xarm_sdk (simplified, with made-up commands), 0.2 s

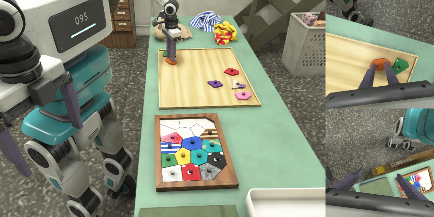R 300 -300 310, 0 0 -100, 0 100 0, 128. L 134 589 36, -1 0 -100, -78 63 0, 34. Base. Camera 662 -503 687, -36 68 -64, 89 46 -2
right.set_servo_cartesian([299.7, -299.8, 310.2, 180.0, 0.0, 180.0])
right.set_gripper_position(850)
left.set_servo_cartesian([134.3, 588.8, 35.6, 179.8, -0.2, -128.7])
left.set_gripper_position(226)
base.move(0.0, 0.0, 0.0)

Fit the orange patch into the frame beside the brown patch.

right.set_servo_cartesian([299.5, -299.8, 310.2, 180.0, 0.0, 180.0])
left.set_servo_cartesian([134.8, 588.9, 34.1, 179.9, -0.1, -128.8])
left.set_gripper_position(196)
base.move(-0.1, -0.1, 0.0)
